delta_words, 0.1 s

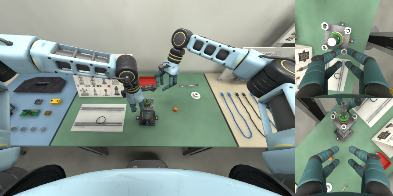R 82 392 360, -24 94 -24, -70 0 72, 22, tips 19 -19 131, 19 19 131, -19 19 131, -19 -19 131. L -43 421 254, 9 100 1, 15 0 -99, 10, tips 18 13 131, 19 -13 131, -19 -12 131, -19 11 131. Base. Head 0 54. Camera 622, 0 81 58, 100 0 0

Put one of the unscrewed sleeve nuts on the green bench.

R down 1 open 1t500500500i500500500m500500500r500500499 L right 0 tipaway 0 close 10t500483492i500522488m500520489r500479488 B500500500
